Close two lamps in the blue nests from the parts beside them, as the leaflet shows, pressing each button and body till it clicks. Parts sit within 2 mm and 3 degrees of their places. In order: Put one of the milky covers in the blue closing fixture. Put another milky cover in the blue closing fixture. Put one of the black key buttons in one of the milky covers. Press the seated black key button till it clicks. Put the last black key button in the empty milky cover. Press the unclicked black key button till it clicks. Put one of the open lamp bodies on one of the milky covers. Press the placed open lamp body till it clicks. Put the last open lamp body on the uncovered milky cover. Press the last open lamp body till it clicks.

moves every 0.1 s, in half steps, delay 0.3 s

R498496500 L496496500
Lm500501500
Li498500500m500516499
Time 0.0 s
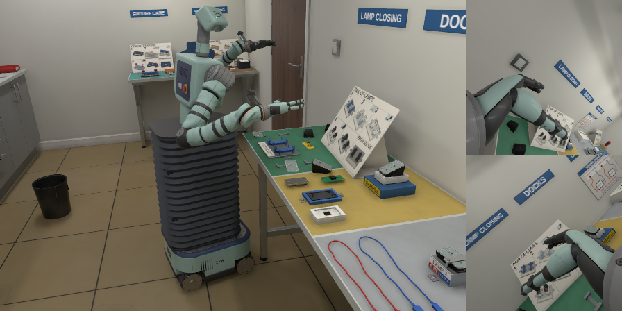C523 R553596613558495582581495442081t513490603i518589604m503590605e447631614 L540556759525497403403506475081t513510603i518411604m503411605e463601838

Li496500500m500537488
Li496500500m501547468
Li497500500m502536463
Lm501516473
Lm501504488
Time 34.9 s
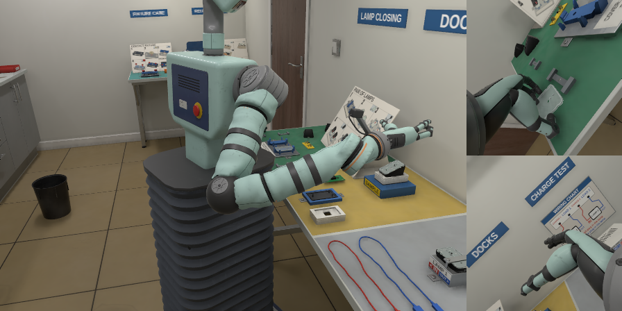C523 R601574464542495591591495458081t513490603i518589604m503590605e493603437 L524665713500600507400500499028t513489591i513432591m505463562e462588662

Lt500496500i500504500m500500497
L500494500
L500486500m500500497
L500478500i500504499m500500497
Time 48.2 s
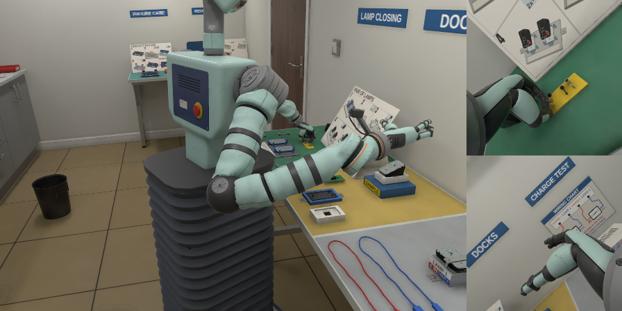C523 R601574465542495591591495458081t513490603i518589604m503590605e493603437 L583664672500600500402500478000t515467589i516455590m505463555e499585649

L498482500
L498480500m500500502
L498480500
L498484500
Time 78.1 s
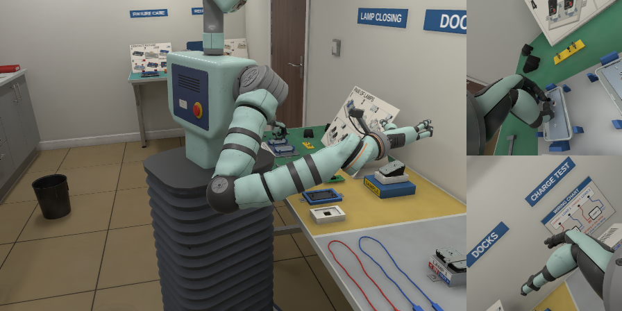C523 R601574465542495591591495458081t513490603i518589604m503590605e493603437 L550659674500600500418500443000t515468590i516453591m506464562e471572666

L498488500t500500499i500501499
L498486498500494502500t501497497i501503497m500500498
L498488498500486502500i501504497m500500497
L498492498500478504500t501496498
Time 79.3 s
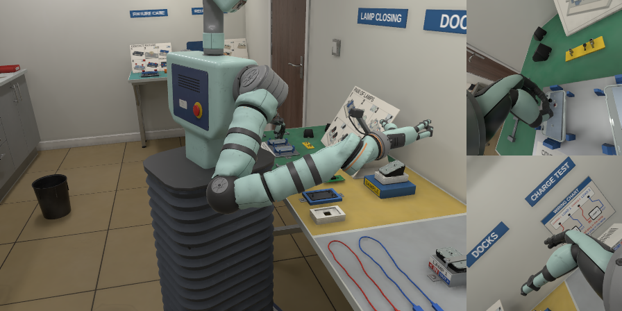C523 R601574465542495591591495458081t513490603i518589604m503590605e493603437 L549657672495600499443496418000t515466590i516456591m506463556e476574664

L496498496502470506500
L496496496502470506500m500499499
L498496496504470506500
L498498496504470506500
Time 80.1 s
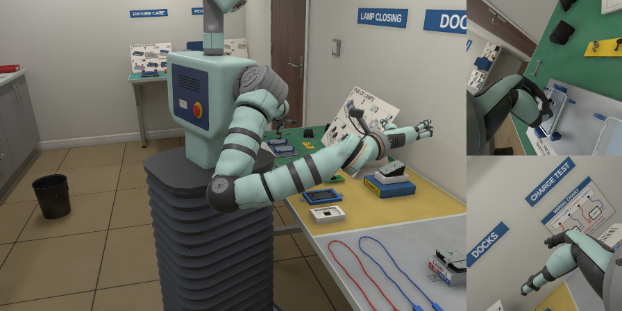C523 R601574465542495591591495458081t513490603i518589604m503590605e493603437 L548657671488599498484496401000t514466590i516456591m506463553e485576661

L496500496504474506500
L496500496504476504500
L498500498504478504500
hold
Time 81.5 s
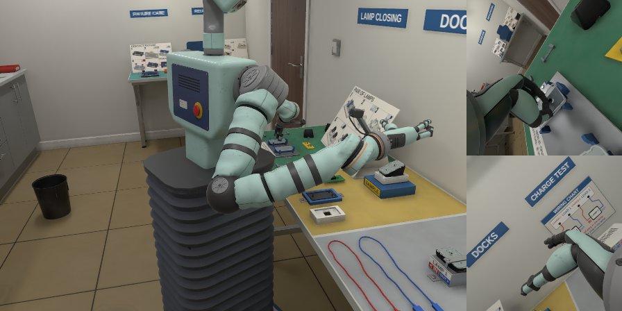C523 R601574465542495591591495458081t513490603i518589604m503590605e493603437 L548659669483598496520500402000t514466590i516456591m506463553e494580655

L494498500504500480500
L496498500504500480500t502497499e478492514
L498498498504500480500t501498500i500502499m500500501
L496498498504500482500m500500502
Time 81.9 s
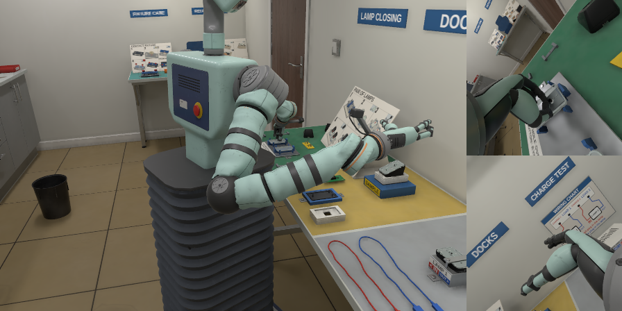C523 R601574465542495591591495458081t513490603i518589604m503590605e493603437 L548659670496600495526496403000t514466590i516456591m506463553e489580658

L496498500502494490500t501498499m500500503
L498498500500490498500t500498499
L498498500500498500500
L500498500500510500500
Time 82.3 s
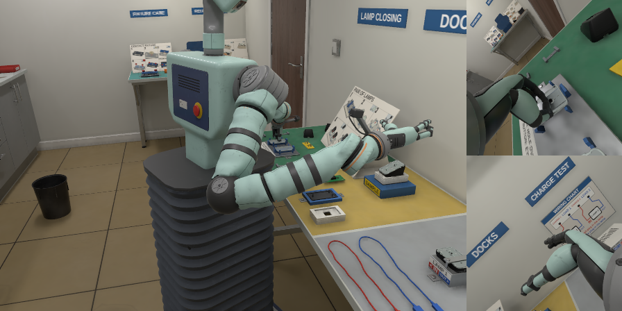C523 R601574465542495591591495458081t513490603i518589604m503590605e493603437 L548659669509600498525496403000t515467591i516456592m506463554e486579660

L498498500500514500500m500501501
L496496500500512500500
L498496500500502500500
L498498500500492500500
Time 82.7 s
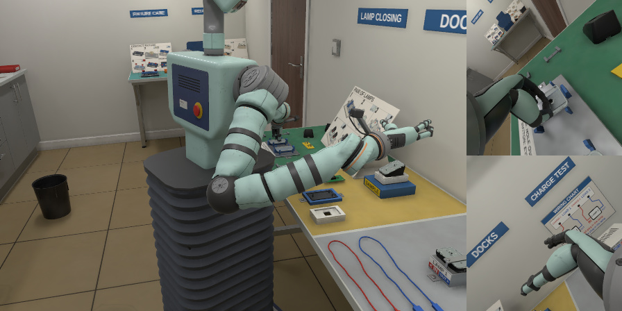C523 R601574465542495591591495458081t513490603i518589604m503590605e493603437 L548659670510599498526495403000t515467590i516456592m506463556e485579660

hold
hold
Lt500499500i500501500
Lt500501500i500499500
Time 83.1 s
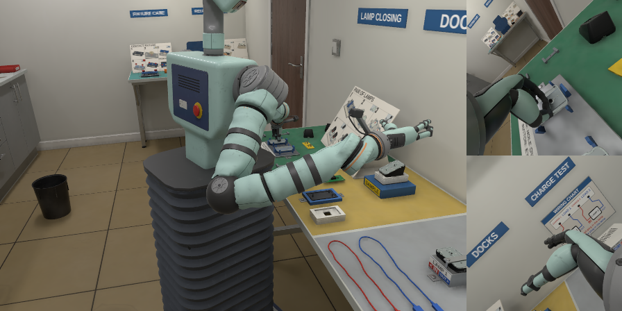C523 R601574465542495591591495458081t513490603i518589604m503590605e493603437 L548659670510599498524496403000t515467590i516456592m506464557e485579660

Lt500504500i499496500m500500501
Lt500506500i499493500m500500502
hold
Lm500500502
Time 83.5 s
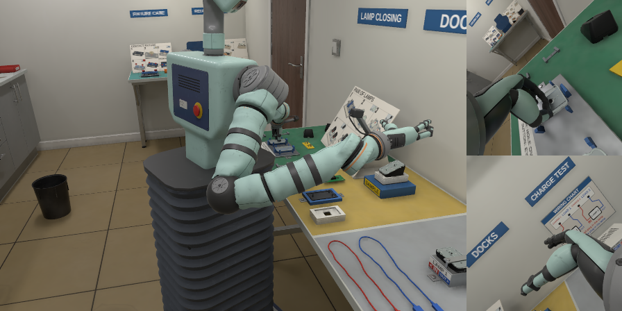C523 R601574465542495591591495458081t513490603i518589604m503590605e493603437 L548659670510599498524496403000t514467591i516456592m506464557e485579660

hold
L498496500m500500502
L498488500
L494482500m499500502
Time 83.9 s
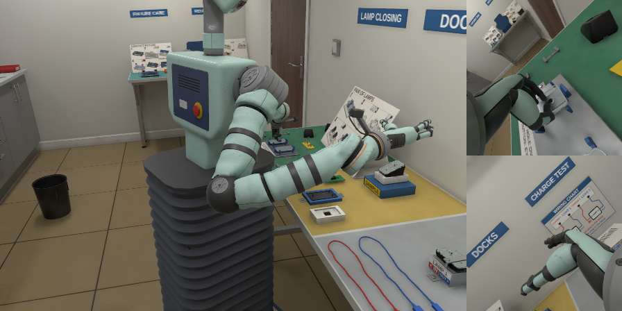C523 R601574465542495591591495458081t513490603i518589604m503590605e493603437 L548659669510599498524496403003t514472591i515449592m506464559e485579660

L486482498
L482486494
L488492496m500500501
L494496500500498500500
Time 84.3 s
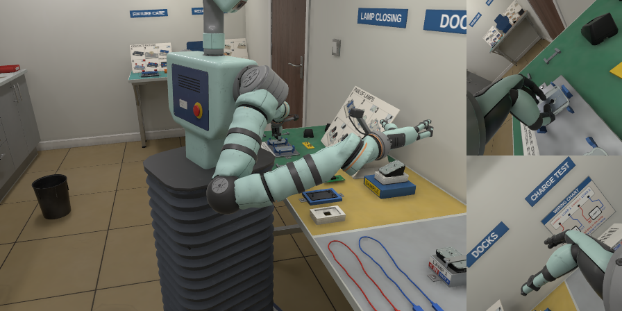C523 R601574465542495591591495458081t513490603i518589604m503590605e493603437 L547658670510599498524496403004t514473591i515449592m506464561e484578660

hold
hold
hold
hold
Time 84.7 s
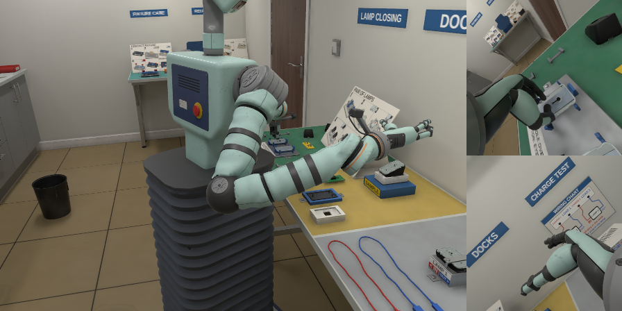C523 R601574465542495591591495458081t513490603i518589604m503590605e493603437 L545656669510599498525496403004t514473591i515449592m505464562e482577662

hold
L508498500500500504500t500495500i501505500
L518500502502500510500
L520500502502500512500i500506500
L518500502502500512500t500497500i500506499
L512504500t500497500
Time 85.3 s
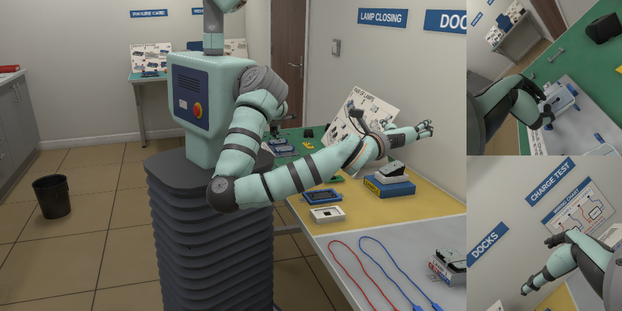C523 R601574465542495591591495458081t513490603i518589604m503590605e493603437 L546656669509600498525496403003t514472591i515450592m505464562e484577661

L504508500502502502500t500497500
L498508500t500496500
L498506500500500500500t501499499i501503499
L498506500t501498498i501504498m500500498
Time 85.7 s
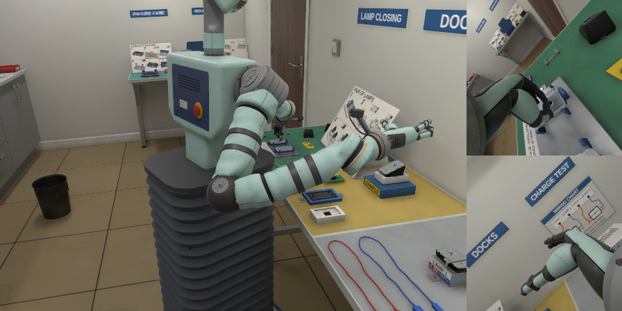C523 R601574464542495591591495458081t513490603i518589604m503590605e493603437 L550657669501600499525499403000t514467591i516456592m505464562e490579658

L498508500t501496497i501506497m500500497
hold
Lm500500497
Lm500500497
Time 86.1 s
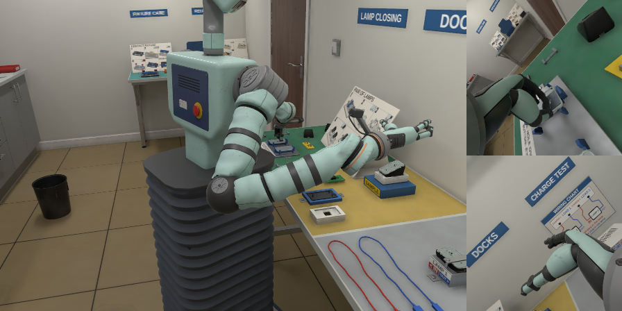C523 R601574464542495591591495458081t513490603i518589604m503590605e493603437 L550659669500600500525500403000t515466590i516458591m505464561e491580657

hold
Lm500500497
hold
Lm500500497
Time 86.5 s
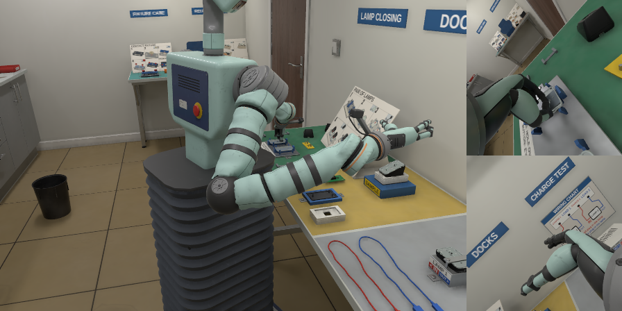C523 R601574464542495591591495458081t513490603i518589604m503590605e493603437 L550659669500600500525500403000t515466590i516458591m505464558e491580657

L498496500
L498486500m500499498
L498474500
L498466500m500499499
L498462500
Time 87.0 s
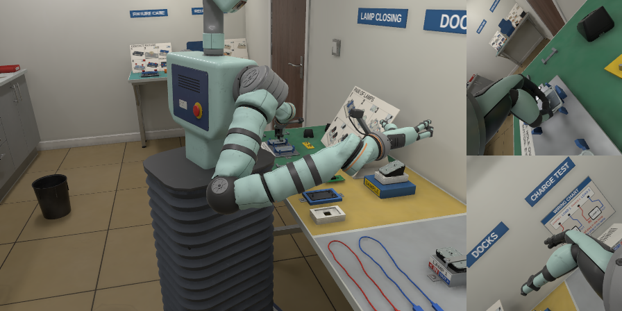C523 R601574464542495591591495458081t513490603i518589604m503590605e493603437 L550659669500600500525500403000t515466590i516458591m505464554e491580657

L498464500
L498478498
L498492500
Lt500497499i500502499
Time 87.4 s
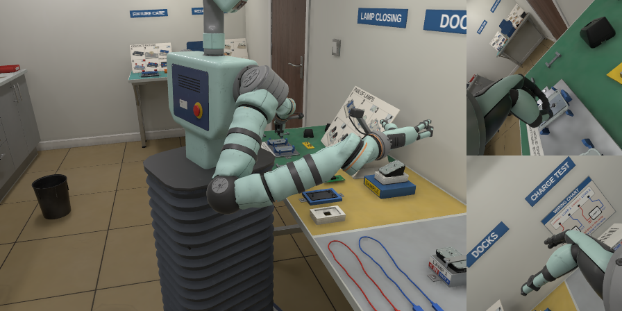C523 R601574465542495591591495458081t513490603i518589604m503590605e493603437 L550652669501600500525500403000t515466590i516458591m505463553e489575659

Lt500498499i500501499m500500502
Lm500500503
hold
Lm500500502
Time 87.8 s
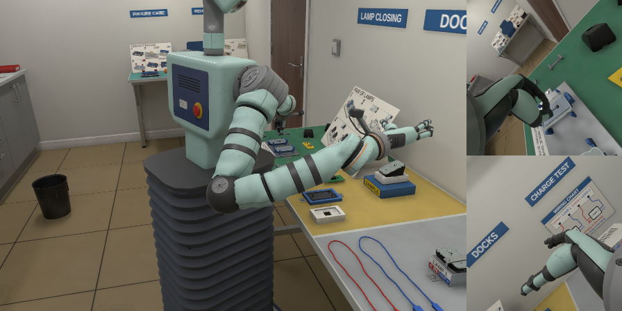C523 R601574465542495591591495458081t513490603i518589604m503590605e493603437 L550651669500600500525500403000t514467591i516458591m505463553e489575659

Lm500500502
Lt501499499
Li501502499
L502496500i501501499
L518498494500508500500t500502500i500497500m500500501
L540500488500518500500t499510501i499488501m500501504
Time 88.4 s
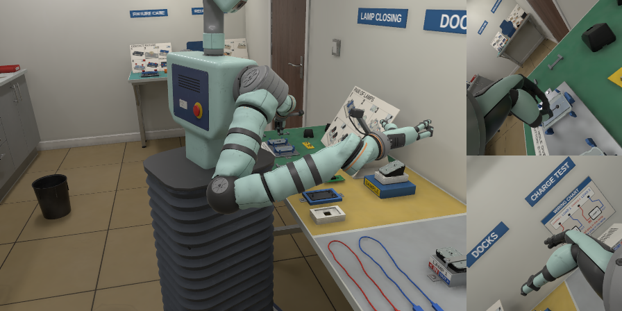C523 R601574465542495591591495458081t513490603i518589604m503590605e493603437 L550651669500600500525500403000t515467590i516457591m505463557e489575659

L562502479502528500500t499514501i498483501m500500505
L578504475502534498500t500513501i498486500m500500504
L586508471500538498500t500507500e552510463
L586514471500538500500t500502499i499498499
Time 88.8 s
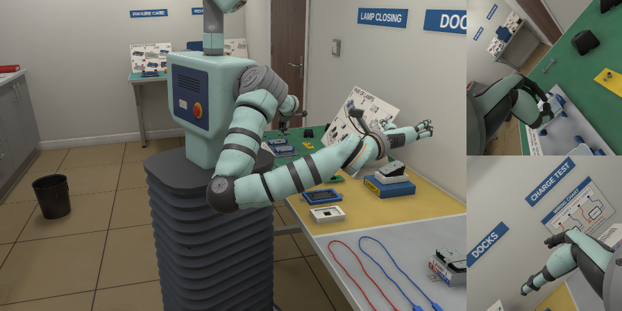C523 R601574465542495591591495458081t513490603i518589604m503590605e493603437 L558651667500600500513500401007t514475591i516447592m505463560e494577656

L580518473500536498500
L572520477500534498500
L556518481502526498500
L538514488502518496500
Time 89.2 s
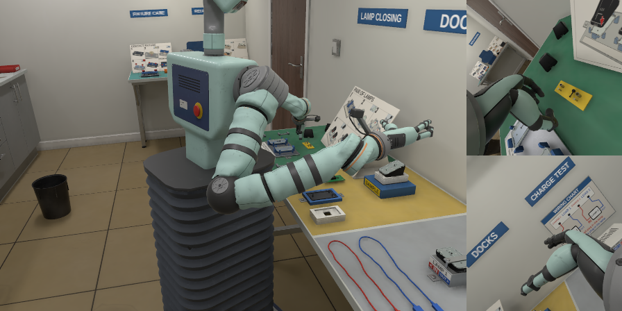C523 R601574464542495591591495458081t513490603i518589604m503590605e493603437 L575654662499600500489500401017t514481591i514440591m505463562e503579649

L518506494
L502500498500504498500
hold
hold
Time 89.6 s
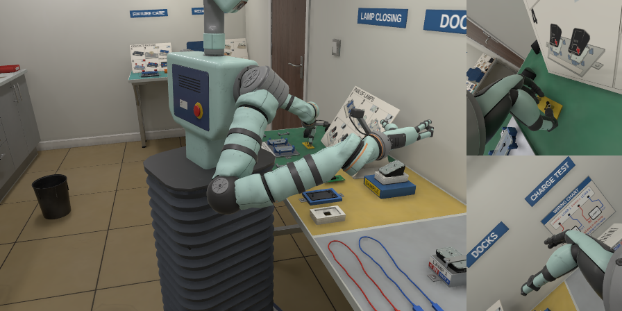C523 R601574464542495591591495458081t513490603i518589604m503590605e493603437 L586658658500600500472500404017t514481590i514440591m505463562e511583640

L498498500
hold
hold
hold
L496510500
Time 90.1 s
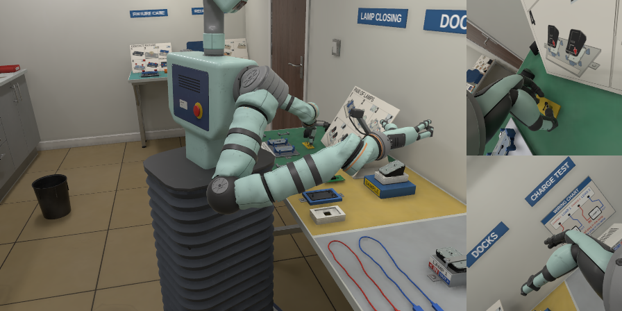C523 R601574464542495591591495458081t513490603i518589604m503590605e493603437 L586658658500600500471500404017t514481590i514440591m505463562e511583639

L496522500
L498520498
L498512498
L494504500
L492500498498500500500
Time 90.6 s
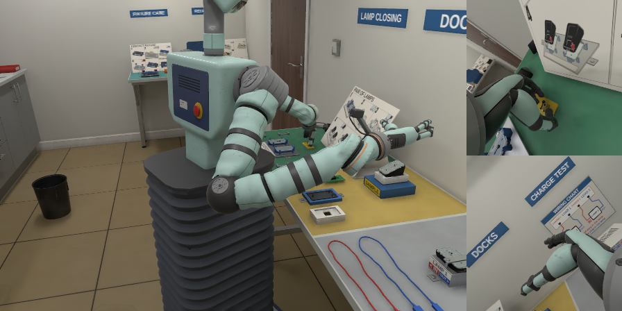C523 R601574464542495591591495458081t513490603i518589604m503590605e493603437 L586661658500600500471500404017t514481590i514440591m505463562e511585638

L490498500
L490496500
L490496500
L490498498
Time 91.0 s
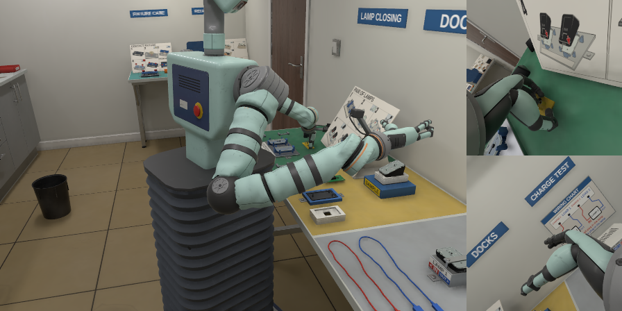C523 R601574464542495591591495458081t513490603i518589604m503590605e493603437 L585663657500600499471499404017t514481590i514440591m505463562e511586638

L490498498
L492496500
L492496500
L490496498
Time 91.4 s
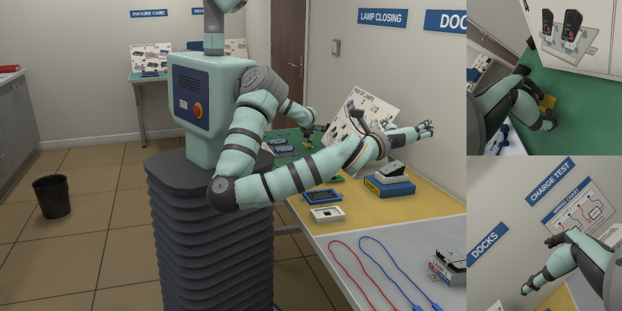C523 R601574464542495591591495458081t513490603i518589604m503590605e493603437 L584664657500600499471499404017t514481590i514440591m505463562e510586639

L490496498
L492496500
L494488500
L498480502500498498500t500498500i500502500
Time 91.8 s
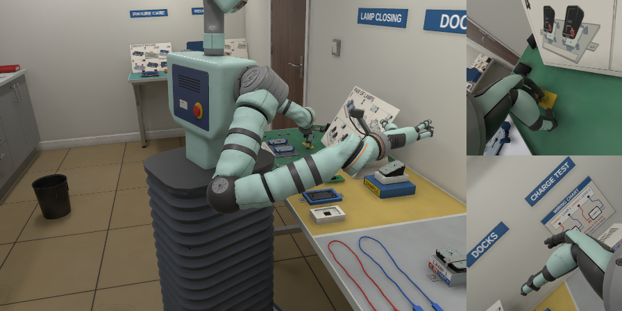C523 R601574464542495591591495458081t513490603i518589604m503590605e493603437 L582663657500600499471500404017t514481590i514440591m505463562e508585641

L498476502502492496500t500495500i500505500e500484508
L494476504502484492500e500486508
L490486508500474488500i501505500e494496506
L486496510500466482500i501505500e494506502
